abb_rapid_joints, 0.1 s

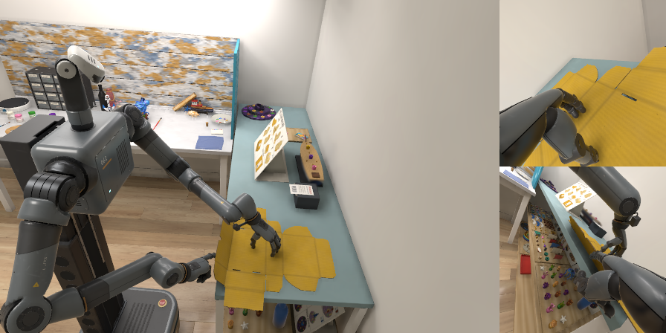R joints -4 51 -45 119 26 -30 7, 422 -114 858, 14 15 -98, 66 72 20, 0, tips 39 71 102, 33 141 98, 6 32 75, -12 25 75. L joints 33 12 -41 71 13 -56 33, 653 26 880, -1 -1 -100, -96 27 0, 68, tips 16 -5 124, 27 -89 125, 6 -90 125, -16 -89 121. Torso joints 774. Base. Camera 576 -792 1838, -1 83 -56, 100 5 7
T_ROB_R: MoveAbsJ [-4.0,50.8,-44.9,119.3,25.7,-29.5,6.7], vmax, fine, tool0;
T_ROB_R: g_MoveTo 0.0;
T_ROB_R: Set_thumb [38.7,71.2,101.6];
T_ROB_R: Set_index [33.2,141.3,97.6];
T_ROB_R: Set_middle [5.6,31.8,74.6];
T_ROB_R: Set_ring [-11.6,25.5,75.5];
T_ROB_L: MoveAbsJ [33.5,12.2,-41.3,71.0,13.0,-55.6,32.8], vmax, fine, tool0;
T_ROB_L: g_MoveTo 67.8;
T_ROB_L: Set_thumb [15.9,-4.9,124.0];
T_ROB_L: Set_index [27.4,-88.6,124.9];
T_ROB_L: Set_middle [5.6,-89.9,125.1];
T_ROB_L: Set_ring [-16.4,-89.3,121.1];
Set_torso [774.5];
Set_base [0.0,0.0,0.0];

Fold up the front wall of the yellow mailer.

T_ROB_R: MoveAbsJ [0.5,48.5,-43.2,120.5,25.8,-39.8,11.5], vmax, fine, tool0;
T_ROB_R: g_MoveTo 2.5;
T_ROB_R: Set_thumb [38.8,71.2,101.6];
T_ROB_R: Set_index [34.2,147.4,89.0];
T_ROB_R: Set_middle [5.6,33.8,70.6];
T_ROB_R: Set_ring [-11.6,27.5,71.5];
T_ROB_L: MoveAbsJ [33.0,12.1,-41.6,69.8,12.3,-53.9,33.1], vmax, fine, tool0;
T_ROB_L: g_MoveTo 46.9;
T_ROB_L: Set_thumb [17.4,-21.5,123.5];
T_ROB_L: Set_index [26.9,-79.8,124.9];
T_ROB_L: Set_middle [5.6,-83.8,124.1];
T_ROB_L: Set_ring [-16.2,-89.8,121.1];
